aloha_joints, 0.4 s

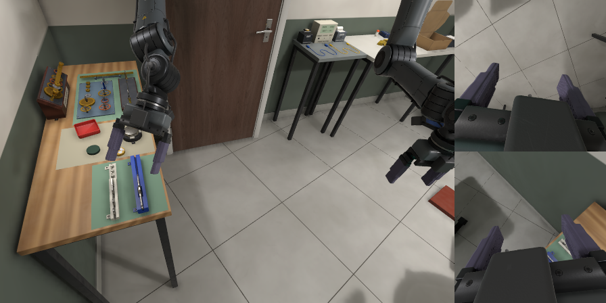R joints 9 63 -31 93 -15 -36 77, 567 -511 1151, 71 -22 -67, -22 -97 8, 94. L joints 14 -1 -5 87 2 -101 4, 510 206 1094, 0 0 -100, 0 -100 0, 94. Torso joints 742. Camera 926 -332 1566, -70 5 -71, -1 100 9
[0.241, -0.017, -0.091, 1.526, 0.030, -1.767, 0.063, 1.00, 0.164, 1.106, -0.536, 1.617, -0.259, -0.621, 1.346, 1.00, 0.742]

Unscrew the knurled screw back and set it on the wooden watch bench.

[0.241, -0.016, -0.091, 1.525, 0.030, -1.766, 0.063, 1.00, 0.154, 1.418, -0.719, 1.681, -0.313, -0.336, 1.746, 1.00, 0.742]
